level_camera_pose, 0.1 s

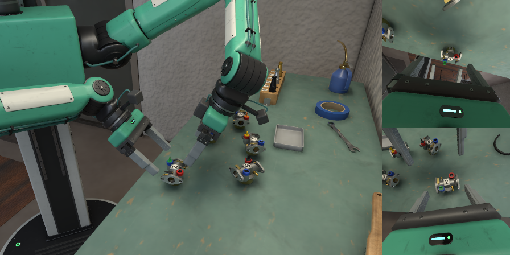R -73 427 599, 71 69 -15, -21 0 -98, 92. L 14 389 594, -45 89 10, -21 0 -98, 110. Camera 495, 1 50 87, 100 -1 0
R482607400571569485479500402092 L503597398455589510479500402110

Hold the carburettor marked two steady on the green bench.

R482607400570569485479500402092
